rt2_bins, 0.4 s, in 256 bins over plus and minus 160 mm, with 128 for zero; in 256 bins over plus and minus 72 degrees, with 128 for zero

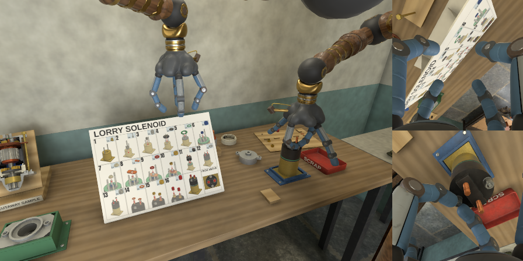R 379 -29 141, 0 -2 -100, 18 -98 2, 7, tips 0 -14 162, 137 0 165, -1 13 161, -138 0 163. L 505 385 319, 0 0 -100, -17 -99 0, 83, tips 0 51 179, 52 0 179, 0 -51 178, -52 0 179. Base. Camera -191 553 569, 86 -28 -43, -32 -95 -3

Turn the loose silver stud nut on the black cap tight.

0 128 128 128 133 129 63 255 128 126 130 125 128 130 128 132 131 129 128 129 128 128 128 128 128 128 146 128 128 128 128 128 128 128 128 128 128 128 128 128 128 128
